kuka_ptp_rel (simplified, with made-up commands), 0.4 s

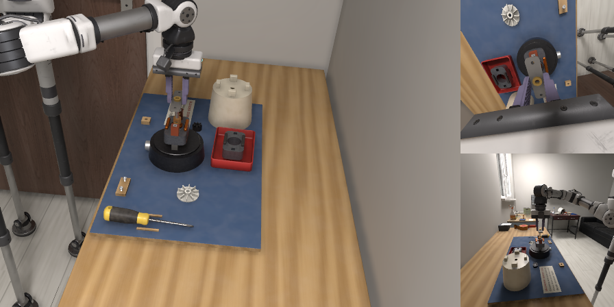R joints 59 107 -79 117 -70 92 -49, 653 15 192, 0 -1 -100, -95 -32 0, 25. Torso joints 602. Base. Camera 1122 -900 827, -26 75 -61, 92 38 8

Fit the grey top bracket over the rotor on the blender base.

PTP_REL {A1 -0.06, A2 -0.74, A3 -1.28, A4 0.62, A5 -1.25, A6 -0.91, A7 0.27}
GRIP(0.0)
